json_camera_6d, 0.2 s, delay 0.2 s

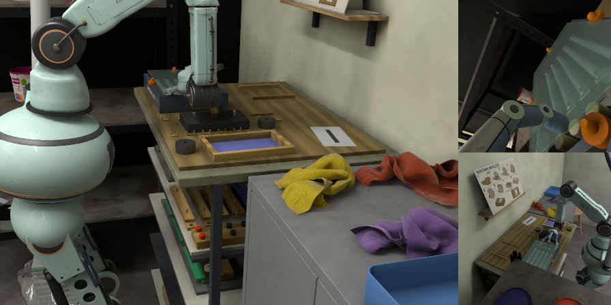R -137 -248 1614, -28 -37 89, -4 93 38, 109, tips 0 30 113, 60 52 143, -61 50 143. Base. Camera 495, 3 -93 -37
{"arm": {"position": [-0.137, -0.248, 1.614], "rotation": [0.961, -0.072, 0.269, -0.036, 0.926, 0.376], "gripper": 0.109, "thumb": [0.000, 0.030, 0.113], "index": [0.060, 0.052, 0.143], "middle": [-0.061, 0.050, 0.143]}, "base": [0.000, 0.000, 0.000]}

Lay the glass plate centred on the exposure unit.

{"arm": {"position": [-0.137, -0.247, 1.616], "rotation": [0.960, -0.065, 0.271, -0.034, 0.938, 0.344], "gripper": 0.094, "thumb": [0.000, 0.041, 0.086], "index": [0.059, 0.034, 0.147], "middle": [-0.060, 0.033, 0.146]}, "base": [0.000, 0.000, 0.000]}
